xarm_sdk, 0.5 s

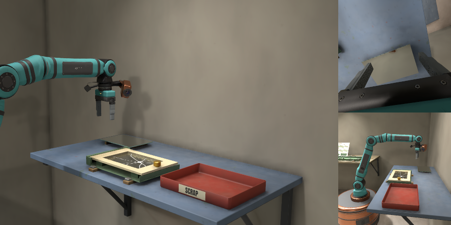R 780 214 148, 0 0 -100, 0 100 0, 110. Base. Camera -182 -1445 492, 62 76 -17, 78 -63 1
arm.set_servo_cartesian([780.5, 214.2, 147.8, -179.9, -0.1, -180.0])
arm.set_gripper_position(850)
base.move(0.0, 0.0, 0.0)

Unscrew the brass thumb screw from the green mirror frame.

arm.set_servo_cartesian([764.1, 129.3, 146.3, -179.8, -0.9, -192.3])
arm.set_gripper_position(347)
base.move(0.1, 0.1, 0.0)
